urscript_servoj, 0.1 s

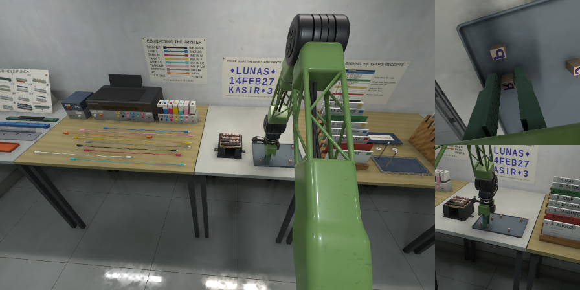R joints 1 50 107 0 23 -91, 840 -7 10, 0 0 -100, 100 1 0, 21. Torso joints 643. Base. Camera 25 201 794, 76 5 -64, 7 -100 0
servoj([0.0088, 0.8641, 1.8702, 0.0029, 0.4062, -1.5927])
rq_move(204)
set_torso([0.643])
set_base([0.000, 0.000, 0.0000])

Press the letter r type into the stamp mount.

servoj([0.0091, 0.8645, 1.8706, 0.0027, 0.4052, -1.5927])
rq_move(194)
